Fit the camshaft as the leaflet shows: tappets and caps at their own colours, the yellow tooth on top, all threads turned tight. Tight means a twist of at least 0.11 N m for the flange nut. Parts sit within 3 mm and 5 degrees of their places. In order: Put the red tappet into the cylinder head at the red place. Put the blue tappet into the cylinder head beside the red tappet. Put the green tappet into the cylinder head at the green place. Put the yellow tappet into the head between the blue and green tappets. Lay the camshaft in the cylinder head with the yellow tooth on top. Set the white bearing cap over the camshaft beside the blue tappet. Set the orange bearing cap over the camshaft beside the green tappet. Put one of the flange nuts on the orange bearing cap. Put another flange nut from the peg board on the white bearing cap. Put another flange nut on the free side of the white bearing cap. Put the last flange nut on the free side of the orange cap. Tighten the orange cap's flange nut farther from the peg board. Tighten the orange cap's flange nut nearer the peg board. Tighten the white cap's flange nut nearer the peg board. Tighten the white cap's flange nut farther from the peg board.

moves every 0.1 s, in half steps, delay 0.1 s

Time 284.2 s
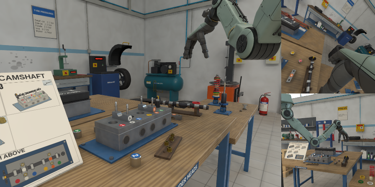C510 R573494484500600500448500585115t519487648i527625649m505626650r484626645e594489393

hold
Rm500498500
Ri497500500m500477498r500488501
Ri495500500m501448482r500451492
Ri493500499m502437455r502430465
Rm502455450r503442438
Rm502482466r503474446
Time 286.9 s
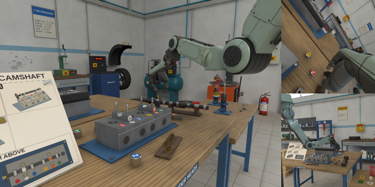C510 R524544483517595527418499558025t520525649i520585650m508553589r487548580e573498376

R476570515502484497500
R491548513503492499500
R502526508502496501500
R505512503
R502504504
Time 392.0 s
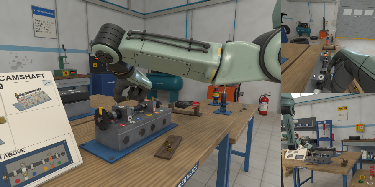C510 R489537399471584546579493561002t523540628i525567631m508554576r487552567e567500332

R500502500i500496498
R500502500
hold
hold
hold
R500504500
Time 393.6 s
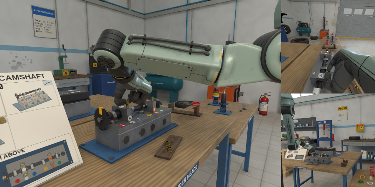C510 R489539399471584546579494561002t524540628i525567630m508554576r486552568e567501332

R504504501
R503504502
R502504504
R500504507
R497504505
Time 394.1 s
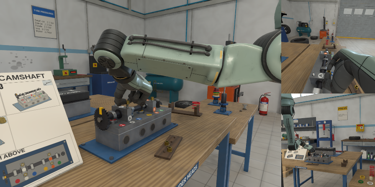C510 R489539400471584546579494561002t524540628i525567630m508554576r486552568e567501332

R494504501
R495502497
R496498495t501507497i501494497r500500499
R500498493t501504499i500496498
R502500494t501505498i500494497
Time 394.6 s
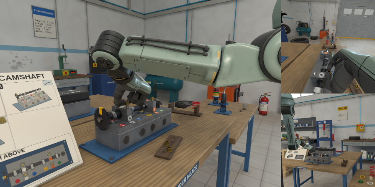C510 R488540400471584546579494561001t523541628i525568631m508554576r486552567e567500332

R505500496t501506498i501493496
R506500499t501507497i502491496
R503500499t501509496i502491495
R499500502t501510495i502490494
Rt500509496i501491495
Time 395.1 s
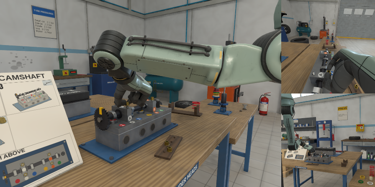C510 R489540399471584546579494561001t524540628i525568631m508554576r487552567e567501332

Rt500505498i501494497
Rt500504498i500495497
hold
hold
R500506500i501496498
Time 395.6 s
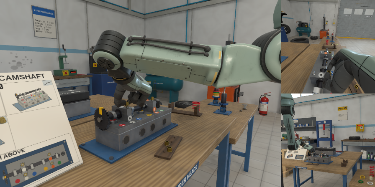C510 R489540400471584546579494561002t524540628i525568631m508554576r487552567e567501332

R500512500
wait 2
R500500500
hold
Rt500503499
Rt500501500i500499500
Rt500499500i500501500
hold
Rt500499500i500501500
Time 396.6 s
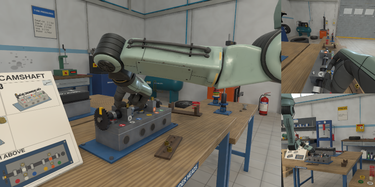C510 R489541400471584546579494561004t524539628i525570631m508554576r487552567e567501332

Rt500499500i500501500
Rt500497500i499503500
Rt500494500i499508499m500499504r500498504
Rt499495500m500499507r500497507
Rt499498500m500500507r500498509
R500496500t499501500m500500507r500499507
R503478499499498497500m500500506r500499505
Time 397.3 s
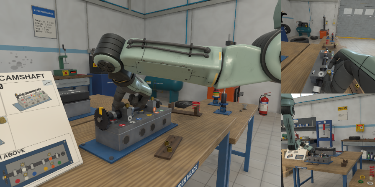C510 R489541400471584546579494561013t523534628i524578630m508553583r487549575e567501332

R508462496496496495500m500499505r500499503
R526470486490490489500r500500502
R544492476486486481500
R562518467482484476500
R571538461479482474500
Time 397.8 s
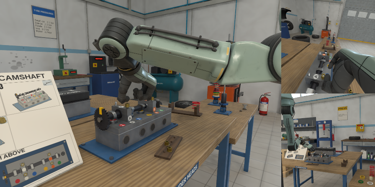C510 R496536395477590537572491568011t523535628i524578630m508552589r487548579e574502330

R574552460479480474500
R572560459478482476500
R571566458479482477500
R567566460482482476500
R557560468484486480500
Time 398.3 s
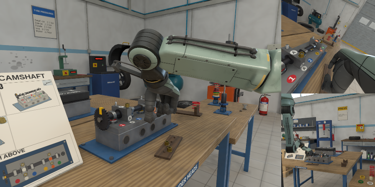C510 R517553383495599515556491582011t522535628i524578630m508552589r487548579e591504326

R544550476487490484500
R525534488492494490500
R508520496
R500508500
R500504500
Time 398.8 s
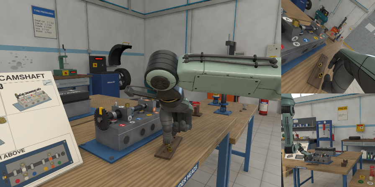C510 R526563378504600507550492586011t522535628i524578630m508552589r487548579e595504325

hold
hold
hold
R498522503
R494542506
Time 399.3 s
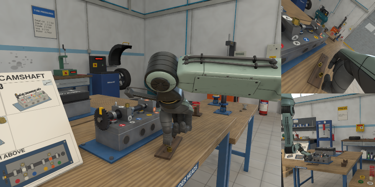C510 R525565378504600507550492586011t522535628i524578630m508552589r487548579e595504325

R493548507
R493542507
R497524505
hold
R500500500
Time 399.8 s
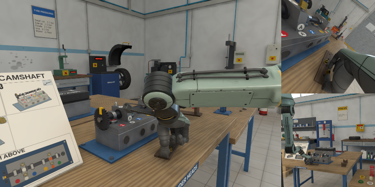C510 R524574380504600507550492586011t522535628i524578630m508552589r487548579e592504326

hold
Rt500501500i500499500
Rt500505500i500495500
hold
Ri500495500
Ri500495500
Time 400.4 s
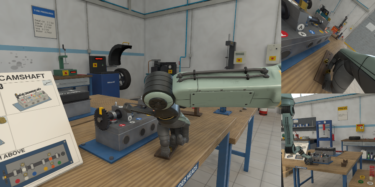C510 R524574380504600507550492586005t522539628i524573630m508552589r487548579e593504326

Ri500495500
Rt500501500i500495500
Rt500499499i500499499
Rt501503498i501496497m500500498r500500498
Rt501507497i501493496m500500496r500500496
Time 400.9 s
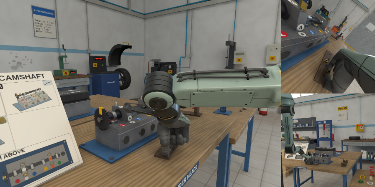C510 R524574380504600507550492586003t522539628i524569630m508552589r487548579e593504326

R500498500t501505498i501496498
R500480500t501507498i501495498m500500496r500500496
R497460501i501495498m500500496r500500497
R485442509504498498500t500504499i500496499m500500496r500500497
R468430520505496496500i501495498m500500496r500501497
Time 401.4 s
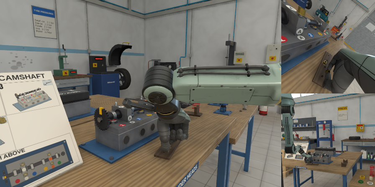C510 R523568380504600507549492587001t522541628i525568630m508552582r487549573e592504326

R453426531509494494500t501505498i501494497m500500496r500501497
R445426540512492493500i501495498m500500496r500501497
R446424541509492494500i501494497m500501497r500501497
R453424543508492496500t500504499i501496498
R449426545504490498500m500501499r500501498
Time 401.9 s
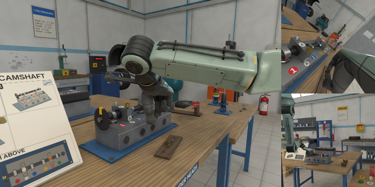C510 R510547390508598515543483589001t523541628i525568630m508553576r487550569e578503330

R440434544497490501500r500501499
R427450545493492503500
R417470546492492504500
R414490544492494504500t501505498i501495498
R419502540492494504500t501506497i501494497
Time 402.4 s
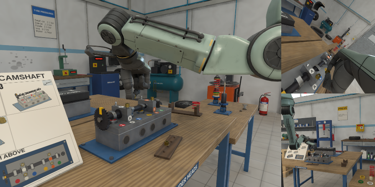C510 R491533403506599512536487592001t522540628i525568630m508554576r487551567e558497338

R440510530494496506500t501507497i501493496
R463516516497498505500t501508497i501492496
R482516505t501509496i502491495
R494512501t501510496i502490495
R500508500t501508497i502492496
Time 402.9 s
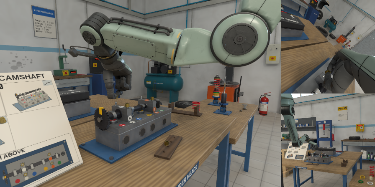C510 R479536408503600508534492594001t523541628i525568630m508554576r487551567e550493342

Rt500505498i500495497r500501500
R501502498t500503499i500496498
hold
hold
hold
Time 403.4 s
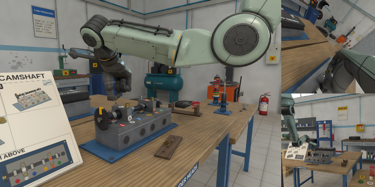C510 R479537408503600508534492594001t522540628i524568631m508554576r487552567e550493342

hold
R502506501
R504512501
R503514499
R500510500
R500506500
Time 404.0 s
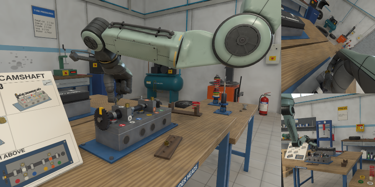C510 R479540408503600508534492594001t522540628i524568631m508554576r487552567e551493342

hold
hold
hold
R500506500
R500512500
hold
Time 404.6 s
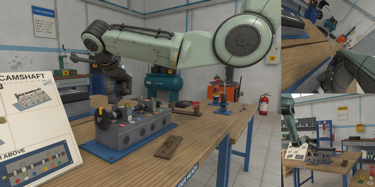C510 R479541408503600508534492594001t522540628i524568631m508554576r487552567e551494342

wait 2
Rt500502499i500498499
Rt499500500i500499500
Rt500499500i500501500
hold
Rt500499500i500501500
R500502500t500498500i500502500
Rt500494501i499506499m500500501r500500501
Rt500492501i499508500m500499506r500498505
Ri499506500m500500507r500499506
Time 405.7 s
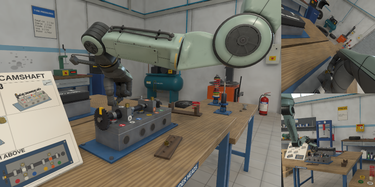C510 R479542408503600508534492594009t522536628i524573630m508554577r487552568e551494342

Rt500499500m500500507r500499506
R502486501500498500500t500503500m499500507r500499506
R502466501499494502500m499499506r500498505
R507454500498488506500r500498504
R519454500500476512500m500500502
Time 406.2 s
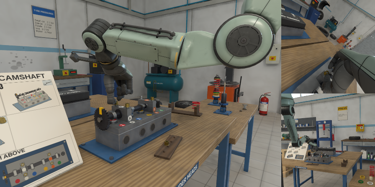C510 R479537408501600507531493595012t522535629i523578631m508552588r487549578e553495342

R531466501497468515500
R537480498496466517500r500500501
R541496496497466515500
R544506495496466514500
R545514494496464514500
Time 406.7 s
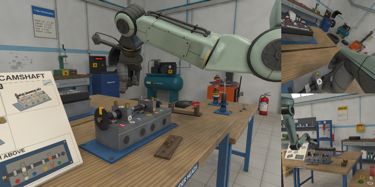C510 R488531407486599503501498600011t522535629i523578631m508552589r487548580e574502336

R546520492496464514500
R549526491497464512500
R549530491497464512500
R548536489497466512500
R548538489497466512500
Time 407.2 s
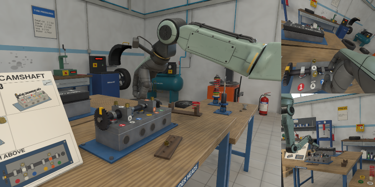C510 R500538404475596492467500594011t522535629i523578631m508552589r487548580e593504326

R550542490498464511500
R550544490498464511500
R549546487496464509500
R549550487496462509500
R547552487497462508500
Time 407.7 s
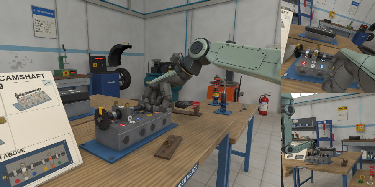C510 R514549400470593479437497577011t522535629i523578631m508552589r487548580e598504318

R548552486497464508500
R542548487497466508500
R534544489498470506500
R524534489499480504500
R510522492500490500500
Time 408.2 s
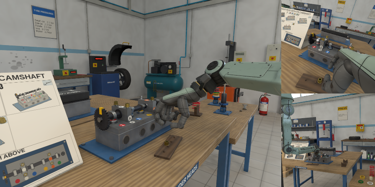C510 R525563396471590468416493554011t522535629i523578631m508552589r487548580e595504321

R501512496
R499506497
R500502500
hold
hold
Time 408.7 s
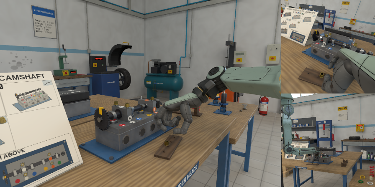C510 R526565396473591468415493552011t522535629i523578631m508552589r487548580e595504321

hold
R492518490
R484536480
R484542477
R486536481
R490522489
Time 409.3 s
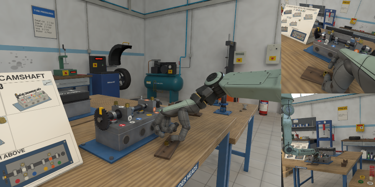C510 R523572392473591467415493552011t522535629i523578631m508552589r487548580e596504320

hold
hold
Rt500501501i500498500
Rt500504501i501495500
hold
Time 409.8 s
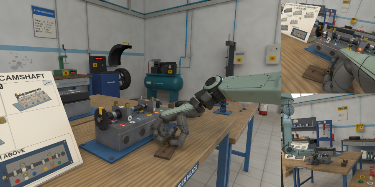C510 R522574391473591468415493552010t522536628i524576631m508552589r487548580e596504320

Ri501495500
Ri500495500
Rt499502500i500495500
Ri500495500
Rt499498500i500499499
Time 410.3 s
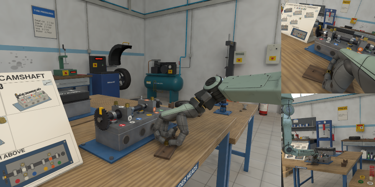C510 R522574391473591468415493552003t523539628i524570631m508552589r487548580e596504320

Rt500502498i501496497m500500499r500500498
Rt501507497i502492495m500500496r500500496
R500498500t501510496i502491495
R500484500499502502500m500500496r500500496
R498466503499504502500t501510497i501492497m500500496r500500497
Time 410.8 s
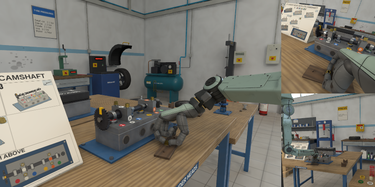C510 R522572391472590467415493553003t523539628i525568630m508553585r487548575e596504320

R493446517499514502500t500506498i500495499m500500496r500500497
R486434532499524502500t500505498i500496499m500500496r500501497
R483426541499532502500i501495498m500500496r500501497
R480424549497536501500t501507497i501494497m500500496r500501497
R476424551497536501500t501508496i501493496r500501497
